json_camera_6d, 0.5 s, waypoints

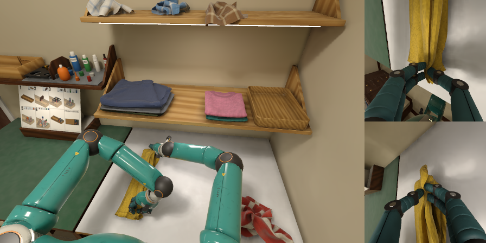R -152 162 1050, -40 15 90, 80 54 27, 0, tips 0 -11 146, 12 6 148, -12 7 146. L -196 374 787, -55 61 57, 83 50 26, 0, tips 0 12 144, 12 -5 147, -12 -4 147. Base. Camera 1601, -1 -80 -60
{"right": {"position": [-0.152, 0.162, 1.050], "rotation": [0.450, -0.826, 0.340, 0.796, 0.544, 0.266], "gripper": 0.000, "thumb": [0.000, -0.011, 0.146], "index": [0.012, 0.006, 0.148], "middle": [-0.012, 0.007, 0.146]}, "left": {"position": [-0.196, 0.374, 0.787], "rotation": [0.129, -0.611, 0.781, 0.827, 0.501, 0.256], "gripper": 0.000, "thumb": [0.000, 0.012, 0.144], "index": [0.012, -0.005, 0.147], "middle": [-0.012, -0.004, 0.147]}, "base": [0.000, 0.000, 0.000]}

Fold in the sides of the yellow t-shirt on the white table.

{"right": {"position": [-0.119, 0.183, 1.060], "rotation": [0.440, -0.809, 0.389, 0.776, 0.560, 0.289], "gripper": 0.000, "thumb": [0.000, 0.019, 0.128], "index": [0.012, -0.020, 0.134], "middle": [-0.012, -0.015, 0.135]}, "left": {"position": [-0.166, 0.390, 0.792], "rotation": [0.128, -0.613, 0.780, 0.787, 0.541, 0.296], "gripper": 0.000, "thumb": [0.000, -0.014, 0.130], "index": [0.012, 0.018, 0.135], "middle": [-0.012, 0.017, 0.135]}, "base": [0.000, 0.000, 0.000]}
